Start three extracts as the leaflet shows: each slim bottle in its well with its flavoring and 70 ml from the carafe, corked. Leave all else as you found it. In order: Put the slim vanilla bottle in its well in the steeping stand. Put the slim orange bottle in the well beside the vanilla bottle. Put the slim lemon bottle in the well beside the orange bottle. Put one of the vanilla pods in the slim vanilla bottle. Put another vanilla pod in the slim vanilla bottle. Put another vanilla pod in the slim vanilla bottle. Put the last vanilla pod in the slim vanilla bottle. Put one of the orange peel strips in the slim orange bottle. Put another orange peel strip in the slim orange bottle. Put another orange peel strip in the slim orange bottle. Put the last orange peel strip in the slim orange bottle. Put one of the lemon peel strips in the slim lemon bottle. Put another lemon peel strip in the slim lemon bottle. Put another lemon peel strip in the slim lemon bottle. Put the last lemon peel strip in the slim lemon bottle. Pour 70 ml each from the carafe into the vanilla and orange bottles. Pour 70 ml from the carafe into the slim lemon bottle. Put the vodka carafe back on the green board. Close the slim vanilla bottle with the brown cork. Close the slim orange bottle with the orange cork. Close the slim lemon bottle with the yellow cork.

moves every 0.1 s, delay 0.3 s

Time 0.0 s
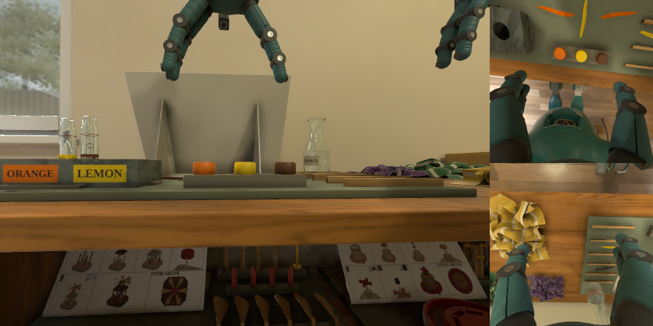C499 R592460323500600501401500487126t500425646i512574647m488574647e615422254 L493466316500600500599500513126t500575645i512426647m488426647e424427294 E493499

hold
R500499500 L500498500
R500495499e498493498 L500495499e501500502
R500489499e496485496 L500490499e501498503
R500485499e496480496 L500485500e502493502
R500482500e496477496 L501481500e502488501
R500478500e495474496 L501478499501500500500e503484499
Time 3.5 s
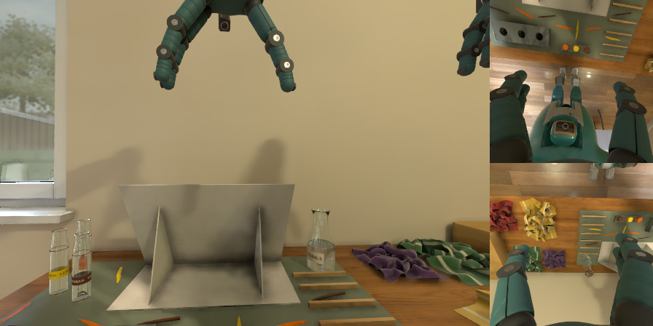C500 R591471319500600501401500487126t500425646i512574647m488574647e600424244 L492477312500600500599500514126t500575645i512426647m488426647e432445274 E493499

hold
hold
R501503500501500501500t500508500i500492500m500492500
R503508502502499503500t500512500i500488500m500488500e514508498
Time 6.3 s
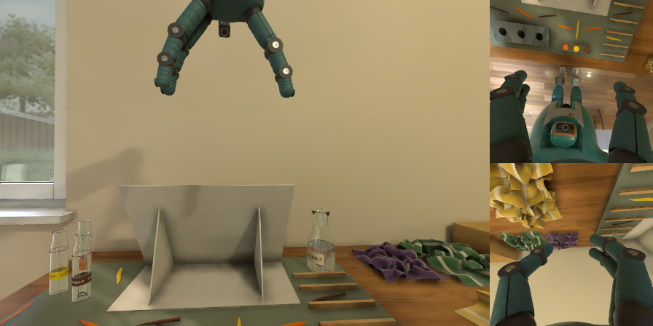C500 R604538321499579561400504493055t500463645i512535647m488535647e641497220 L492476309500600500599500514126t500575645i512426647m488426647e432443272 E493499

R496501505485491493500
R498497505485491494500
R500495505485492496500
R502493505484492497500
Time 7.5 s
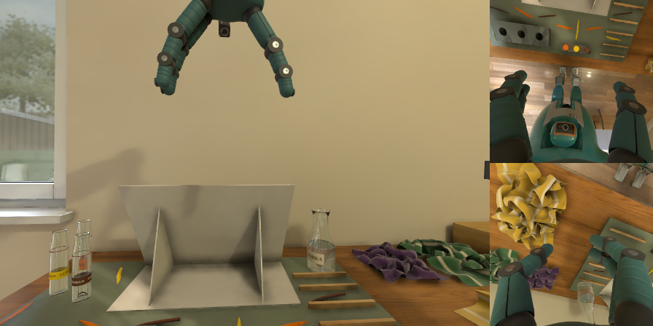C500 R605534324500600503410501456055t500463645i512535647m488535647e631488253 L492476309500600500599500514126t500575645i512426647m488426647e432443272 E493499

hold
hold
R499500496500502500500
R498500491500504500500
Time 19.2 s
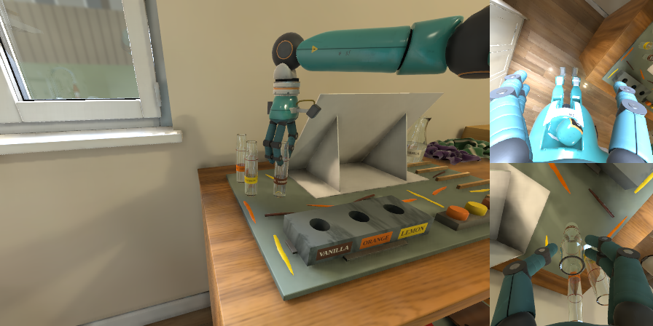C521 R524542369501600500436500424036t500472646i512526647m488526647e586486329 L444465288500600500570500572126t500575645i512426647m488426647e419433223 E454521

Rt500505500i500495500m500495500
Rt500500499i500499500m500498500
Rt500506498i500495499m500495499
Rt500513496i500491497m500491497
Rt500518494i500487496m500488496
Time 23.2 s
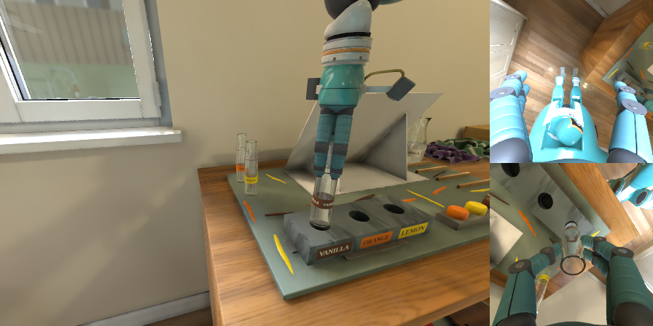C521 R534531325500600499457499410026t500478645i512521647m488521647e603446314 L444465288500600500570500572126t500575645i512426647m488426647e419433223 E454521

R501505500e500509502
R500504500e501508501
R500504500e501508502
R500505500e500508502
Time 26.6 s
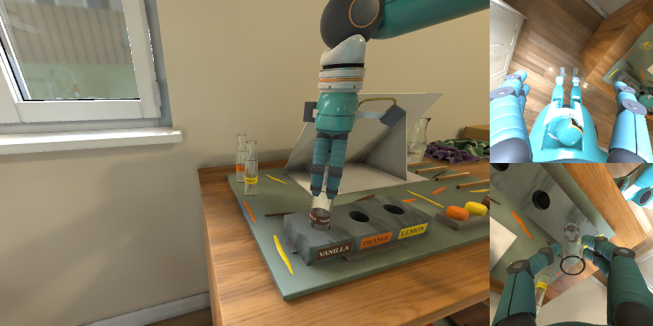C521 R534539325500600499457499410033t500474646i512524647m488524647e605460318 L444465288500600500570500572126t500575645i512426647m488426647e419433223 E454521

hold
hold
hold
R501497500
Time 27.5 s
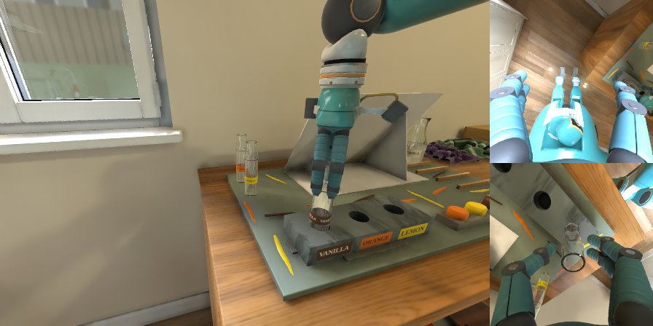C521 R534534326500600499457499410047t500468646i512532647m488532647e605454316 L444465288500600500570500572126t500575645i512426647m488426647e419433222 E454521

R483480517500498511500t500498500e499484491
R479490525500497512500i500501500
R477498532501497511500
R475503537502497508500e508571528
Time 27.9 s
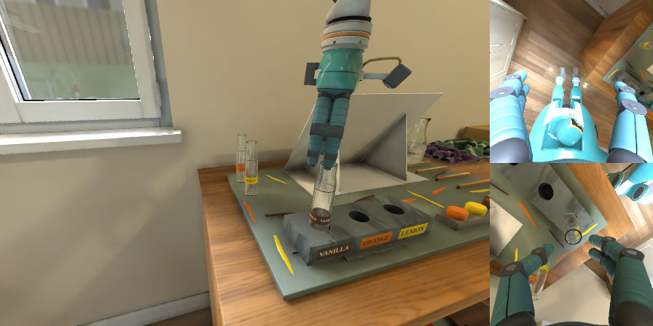C521 R531523330490599499460495408054t500464646i512534647m488535647e602435310 L445464287500600500569500572126t500575645i512426647m488426647e421432222 E454521

R476504541502498504500
R475502543
R476500544502500498500
R477498544502501495500
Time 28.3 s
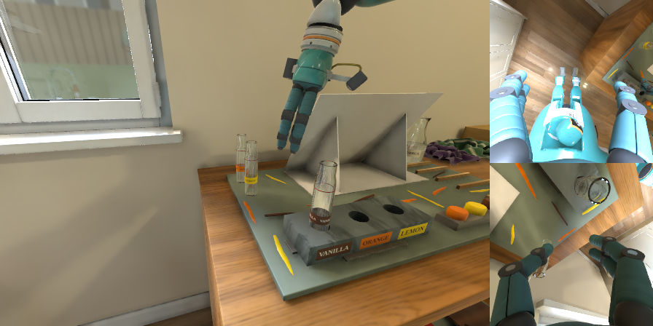C521 R519524346478598500465492407054t500463646i512535647m488535647e602462320 L444466288500600500570500572126t500575645i512426647m488426647e419433223 E454521

R478497545501502494500
R478496546500502493500
R479497545500503492500
R479498544501503491500
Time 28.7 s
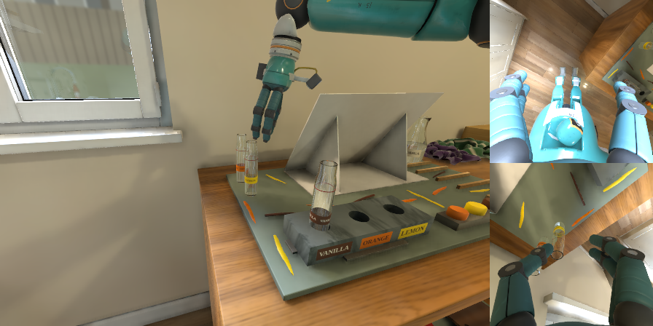C521 R509523365483599501464494407054t500463646i512535647m488535647e585478331 L444465288500600500570500572126t500575645i512426647m488426647e419433222 E454521

R481500540501503491500
R484502534500503493500
R489503525500503495500
R494503515501502497500
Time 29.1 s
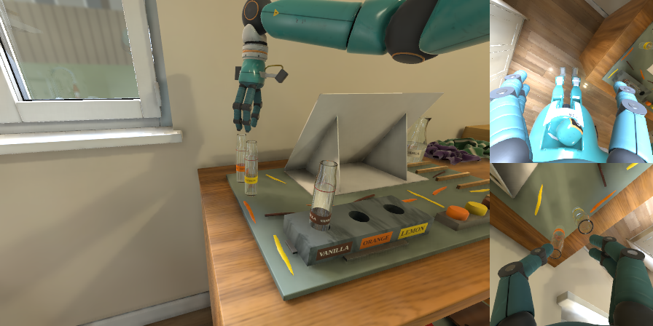C521 R501523384495600500460498408054t500463646i512535647m488535647e559479336 L444465288500600500570500572126t500575645i512426647m488426647e419433222 E454521

R498502507
R500501503
hold
hold
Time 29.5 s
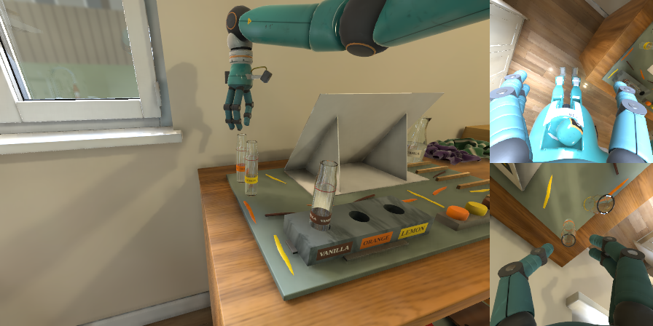C521 R498524391500600499457499410054t500463646i512535647m488535647e547477336 L444465288500600500570500572126t500575645i512426647m488426647e419433222 E454521

R501504501
R501510502
R501518502
R501525501
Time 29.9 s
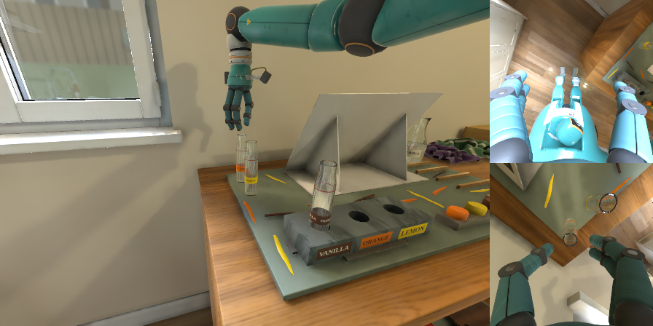C521 R498525391500600500457500410054t500463646i512535647m488535647e547477336 L444465288500600500570500572126t500575645i512426647m488426647e419433223 E454521

R501530501
R500530500
R500523500
R500514500
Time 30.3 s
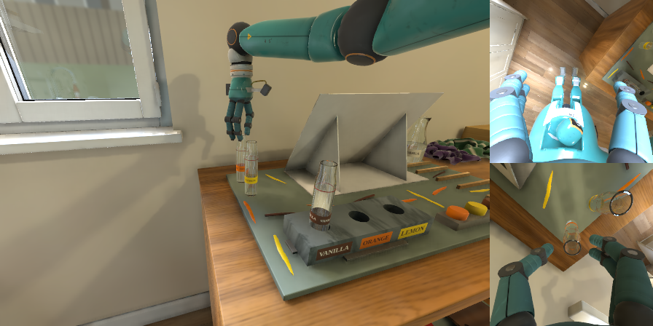C521 R499537392500600500457500410054t500463646i512535647m488535647e547482336 L444465288500600500570500572126t500575645i512426647m488426647e419433223 E454521

R500507500
hold
hold
Rt500504500i500495500m500496500
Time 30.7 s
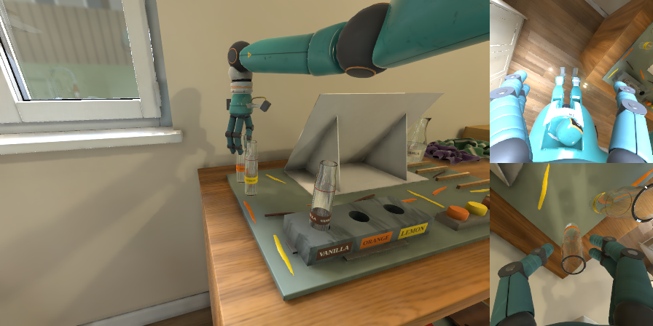C521 R499542392500600500457500410054t500463646i512535647m488535647e547485335 L444465288500600500570500572126t500575645i512426647m488426647e419433222 E454521

Rt500505500m500495500
Rt500505500i500494500m500495500
Rt500505500i500494500m500495500
Rt500505500i500494500m500494500
Rt500505500i500494500m500494500
Rt500505500i500494500m500494500
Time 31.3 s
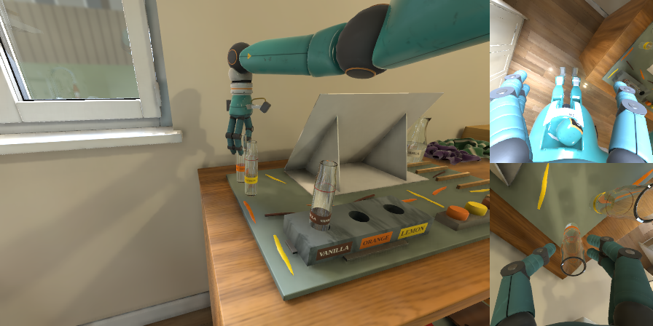C521 R499542392500600500457500410045t500468646i512530647m488531647e547485335 L444465288500600500570500572126t500575645i512426647m488426647e419433223 E454521

Rt500505500i500494500m500494500
Rt500505500i500494500m500494500
Rt500501500i500499500m500494500
Rt500504499i500496499m500497499
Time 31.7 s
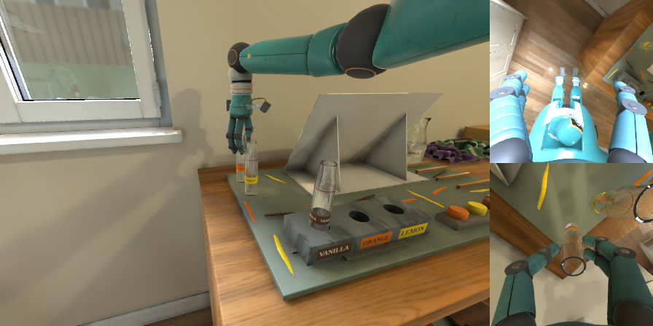C521 R499542392500600500457500410032t500474646i512523647m488524647e547485335 L444465288500600500570500572126t500575645i512426647m488426647e419433223 E454521

Rt500511497i500491497m500493498
R500500500t500516494i500488495m500490496
Rt500513496i500490497m500492497
Rt500513496i500490497m500490497
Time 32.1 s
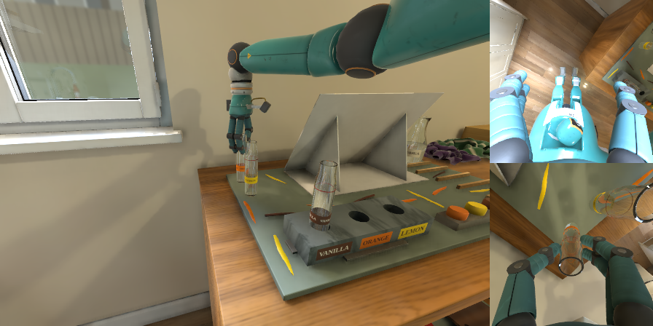C521 R498542392500600500457500410029t500475646i512521647m488521647e547485335 L444465288500600500570500572126t500575645i512426647m488426647e419433223 E454521

hold
Ri500489497
hold
hold
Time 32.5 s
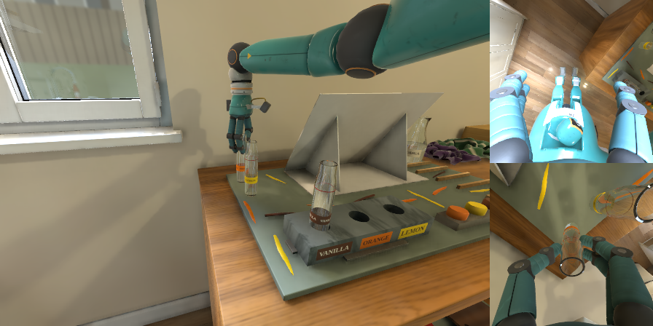C521 R499542392500600500457500410026t500477645i512520647m488521647e547485335 L444465288500600500570500572126t500575645i512426647m488426647e419433223 E454521

R500497500
R501492499
R505483497500499499500
R510476494500497499500
R517470490500497499500t500513496
R525469485501496499500t500515495i500488496m500488496
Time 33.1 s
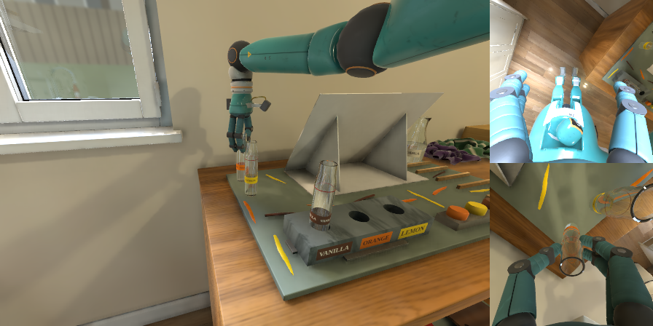C521 R499540391500600500457500410026t500477646i512520647m488521647e549484336 L444465288500600500570500572126t500575645i512426647m488426647e419433223 E454521

R532472478501495499500t500517494i500486495m500487496
R536478473500495499500
R537485469500495500500
R536490467500494501500
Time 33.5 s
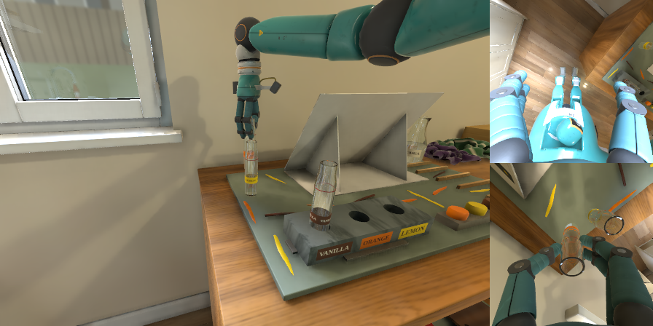C521 R507527386502600502463502407026t500477645i512520647m488521647e564479336 L444465288500600500570500572126t500575645i512426647m488426647e419433222 E454521

R536493464500494501500e551483482
R535495463499495501500e548475478
R534498461499495501500
R533501460499495501500
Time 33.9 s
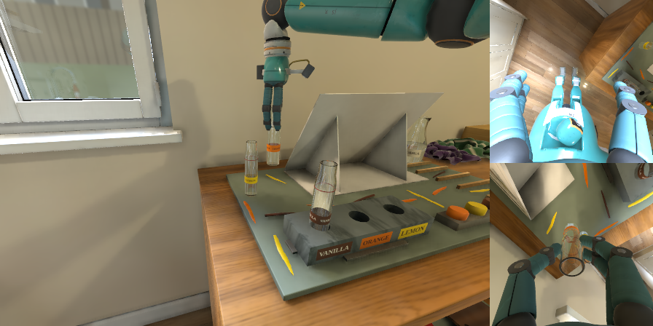C521 R523521372501600503471503404026t500477645i512520647m488520647e587472330 L444465288500600500570500572126t500575645i512426647m488426647e419433222 E454521

R531503460498496501500
R530503461498496501500
R530505461498497500500
R530508462498498500500e497449462
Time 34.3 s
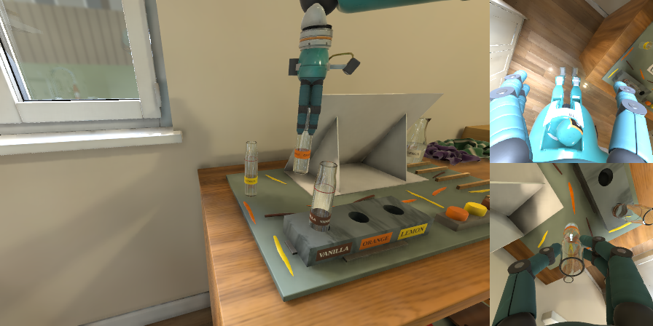C521 R537521355500600503478503403026t500477645i512520647m488520647e603450316 L444466288500600500570500572126t500575645i512426647m488426647e419433222 E454521

R527511467
R523513473499499500500
R516511482
R509508489
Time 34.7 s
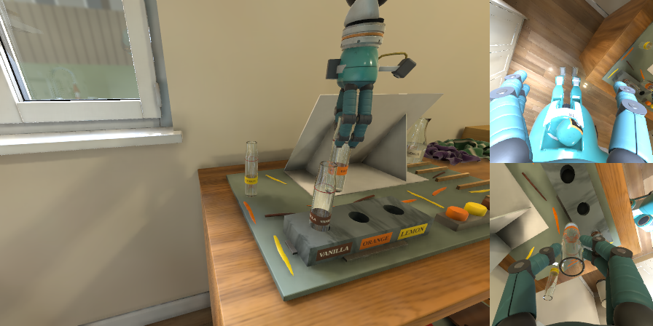C521 R550524338500600501481501402026t500477645i512520647m488520647e602426300 L443466288500600500570500572126t500575645i512426647m488426647e419433223 E454521

R503504495499500500500
R501502499
hold
hold
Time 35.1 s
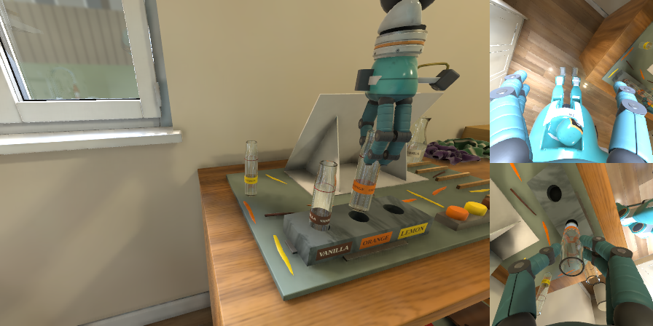C521 R556528331500600501482501402026t500477645i512520647m488520647e602422296 L444465288500600500570500572126t500575645i512426647m488426647e419433223 E454521

R500502500
R500505501
R500506502
R500506502
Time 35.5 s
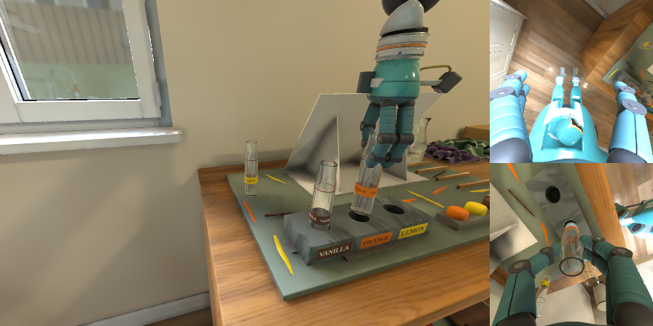C521 R556528331500600500482500402026t500477645i512520647m488520647e602423296 L444465288500600500570500572126t500575645i512426647m488426647e419433222 E454521

hold
hold
hold
R500501500
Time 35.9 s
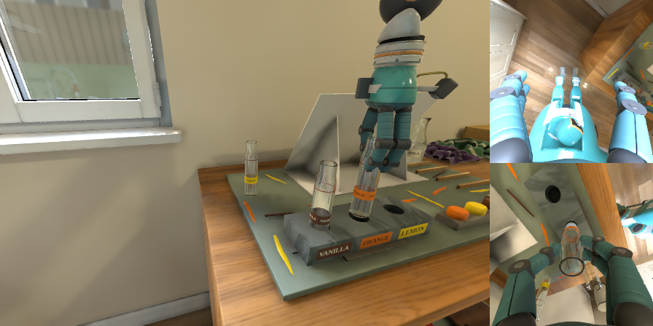C521 R556531332500600500482500402026t500477645i512520647m488520647e602424298 L444465288500600500570500572126t500575645i512426647m488426647e419433222 E454521

R500503500
R500504500
R500504500
R500504500
R500504500
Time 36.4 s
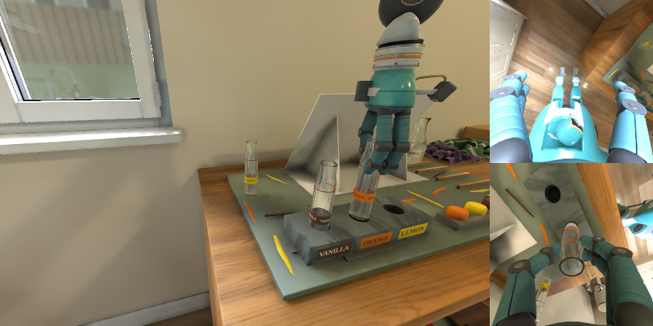C521 R556532332500600500482500402026t500477645i512520647m488520647e602425299 L444465288500600500570500572126t500575645i512426647m488426647e419433223 E454521

R500504500
R500504500
R500504500
R500504500
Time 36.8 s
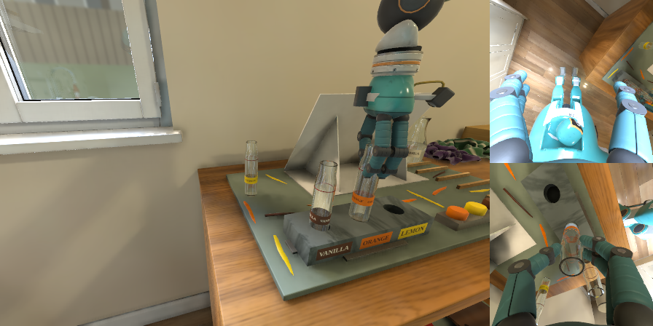C521 R556534332500600500482500402026t500477645i512520647m488520647e602426300 L444465288500600500570500572126t500575645i512426647m488426647e419433223 E454521

R500505500
R500505500
R500504500
R500504500
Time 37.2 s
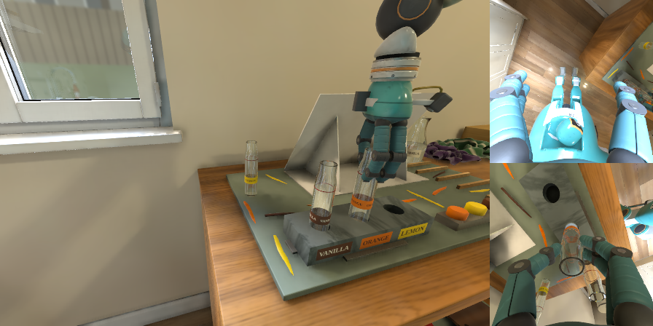C521 R556536332500600500482500402026t500477645i512520647m488520647e602427301 L444465288500600500570500572126t500575645i512426647m488426647e419433222 E454521

R500504500
R500504500
R500504500
R500504500
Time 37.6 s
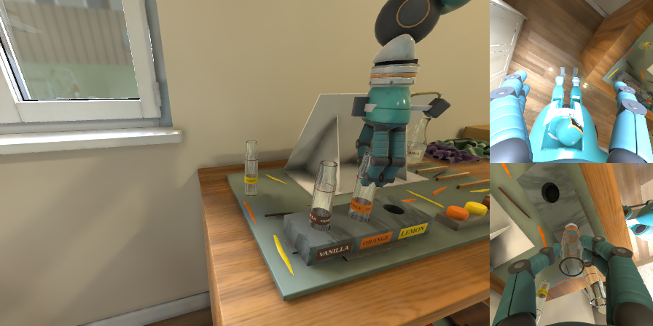C521 R556538332500600500482500402026t500477645i512520647m488520647e602428303 L444465288500600500570500572126t500575645i512426647m488426647e419433222 E454521

R500503500
hold
hold
R500500500
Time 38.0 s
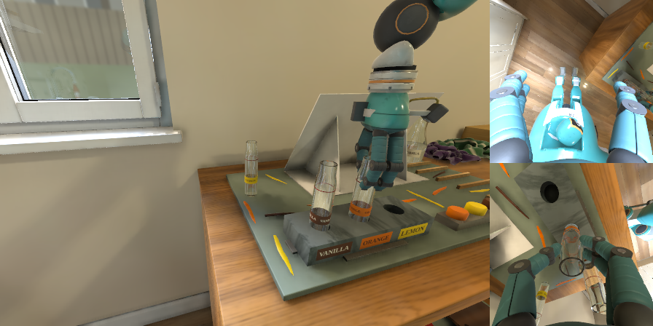C521 R556539332500600500482500402026t500477645i512520647m488520647e602429303 L444465288500600500570500572126t500575645i512426647m488426647e419433222 E454521

hold
hold
hold
hold
hold
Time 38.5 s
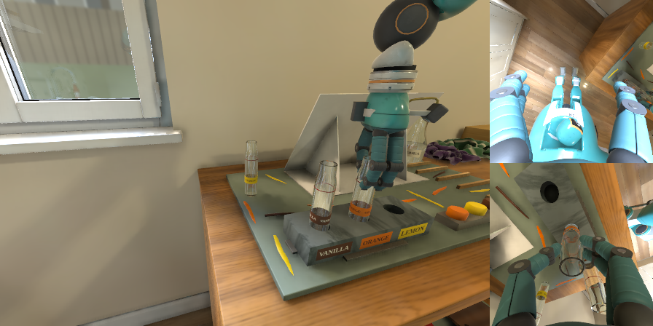C521 R556539332500600500482500402026t500477645i512520647m488520647e602429303 L444465288500600500570500572126t500575645i512426647m488426647e419433223 E454521

Rt500510497i500492498m500492498
Rt500501500i500499500m500499500
Rt500499500i500501500m500501500
Rt500498500i500502500m500503500
Rt500497500i500503500m500504500
Rt500493500i500509500m500508500
Rt500492500i500510500m500509500
Rt500495499i500507499m500506499
hold
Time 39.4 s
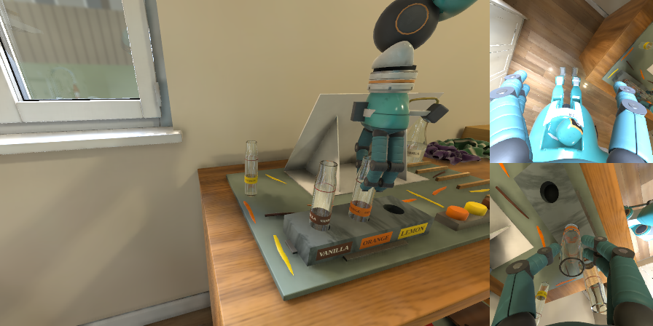C521 R556539332500600500482500402036t500472646i512525647m488525647e602429303 L444465288500600500570500572126t500575645i512426647m488426647e419433223 E454521

Rm500501500
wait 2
R500495500t500500501
R500489500
R499479500499500500500
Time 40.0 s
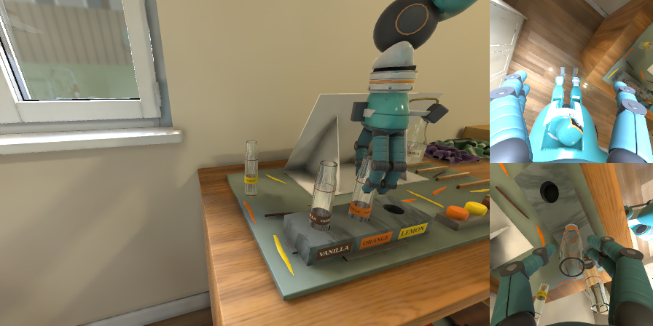C521 R556539332500600500482500402047t500467645i512531646m488532647e602429303 L444465288500600500570500572126t500575645i512426647m488426647e419433223 E454521

R496471502t500496500i500504500m500504500
R488469507498499500500
R479472512496499501500
R469482519496499502500
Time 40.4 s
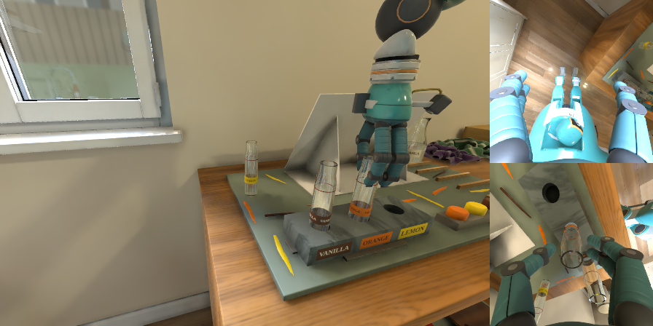C521 R556532332500600499482499402047t500467646i512532646m488532647e602424299 L444465288500600500570500572126t500575645i512426647m488426647e419433222 E454521

R461492525497499502500
R459498528499500502500
R462501529501501502500e498579542
R461502531502501501500e482578540 Le500500500
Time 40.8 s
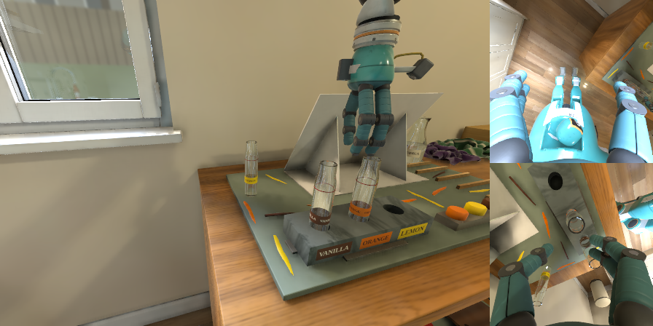C521 R546521338498600495484495401055t500463646i512535646m488535647e604434308 L445464287500600500569500572126t500575645i512426647m488426647e421432222 E454521

R458501532503500500500
R457500533503501499500
R456499534503501498500
R460500532503500498500
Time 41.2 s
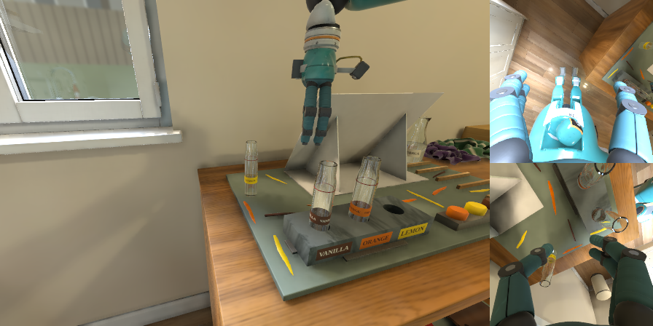C521 R528523351496600495483494402055t500463646i512535646m488535647e596467325 L444465288500600500570500572126t500575645i512426647m488426647e419433222 E454521

R466502528503500498500
R475503521503500498500
R484502514502500498500
R493501507
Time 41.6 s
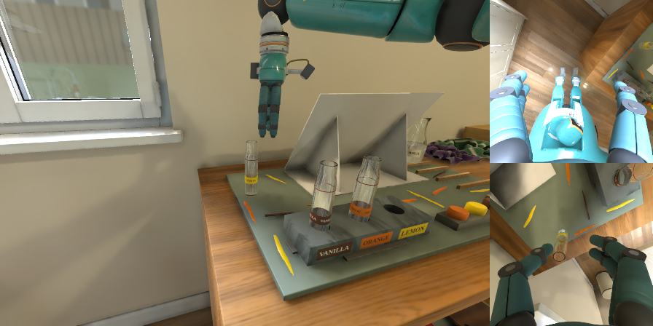C521 R510523366498600498482497402055t500463646i512535646m488535647e574478334 L444465288500600500570500572126t500575645i512426647m488426647e419433222 E454521

R498501503
hold
hold
R501504500
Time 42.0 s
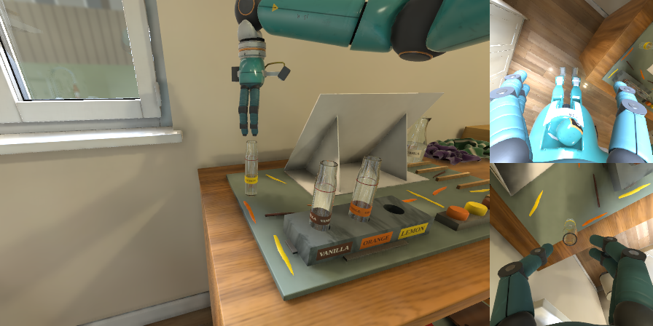C521 R504523371501600499482500402055t500463646i512535646m488535647e568479335 L444465288500600500570500572126t500575645i512426647m488426647e419433223 E454521

R501510501
R501519501
R500527501
R500532501
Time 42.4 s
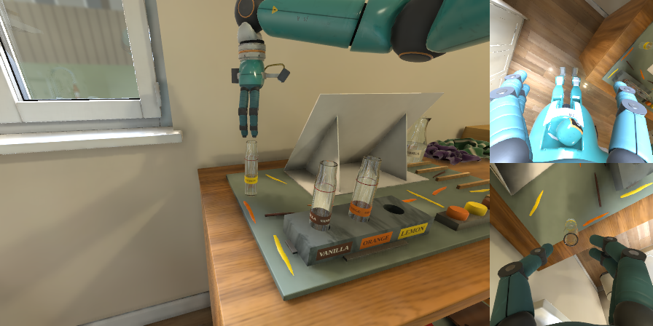C521 R504526371501600500482500402055t500463646i512535646m488535647e568480335 L444465288500600500570500572126t500575645i512426647m488426647e419433223 E454521

R500531501
R500523500
R500515499
R500507500
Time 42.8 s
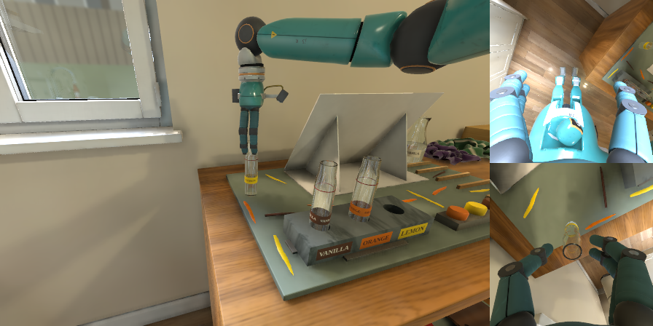C521 R504538371501600500482500402055t500463646i512535646m488535647e568485334 L444465288500600500570500572126t500575645i512426647m488426647e419433223 E454521

hold
hold
Rt500504500i500496500m500496500
Rt500505500i500495500m500495500
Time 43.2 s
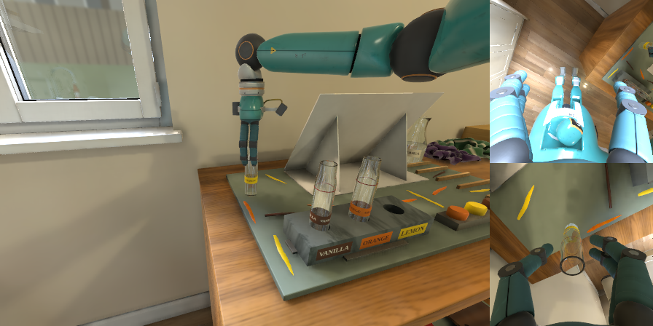C521 R504542371501600500482500402055t500463646i512535646m488535647e569487334 L444465288500600500570500572126t500575645i512426647m488426647e419433223 E454521

Rt500505500m500495500
Rt500505500i500495500m500495500
Rt500505500i500495500m500495500
Rt500505500i500495500m500494500
Rt500505500i500495500m500494500
